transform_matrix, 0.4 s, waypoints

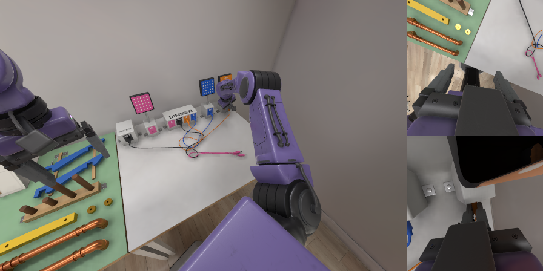R 556 -677 868, 15 -46 -88, -22 -88 42, 11. L 421 41 1118, 0 0 -100, 0 -100 0, 94. Base. Head -42 46. Camera 108 -54 1380, 52 -47 -71, -67 -74 0
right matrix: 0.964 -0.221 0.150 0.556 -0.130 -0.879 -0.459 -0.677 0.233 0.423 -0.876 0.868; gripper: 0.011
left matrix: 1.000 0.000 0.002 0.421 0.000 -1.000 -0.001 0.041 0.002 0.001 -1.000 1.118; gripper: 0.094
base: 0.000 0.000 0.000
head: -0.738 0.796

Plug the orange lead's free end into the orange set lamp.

right matrix: 0.963 -0.221 0.157 0.572 -0.126 -0.878 -0.461 -0.680 0.240 0.424 -0.873 0.868; gripper: 0.000
left matrix: 1.000 0.000 0.000 0.422 0.000 -1.000 0.000 0.041 0.000 0.000 -1.000 1.118
